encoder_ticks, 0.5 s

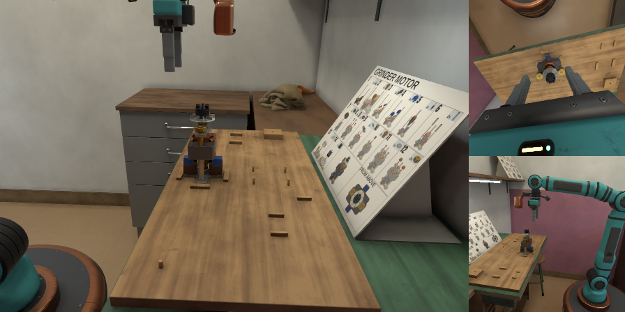R joints -21 -11 96 0 95 7, 508 169 279, -1 0 -100, -23 97 0, 70. Camera 807 -484 357, -22 90 -38, 97 25 2
1812,1927,3137,2049,3130,2130,70

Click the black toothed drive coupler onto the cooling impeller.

done
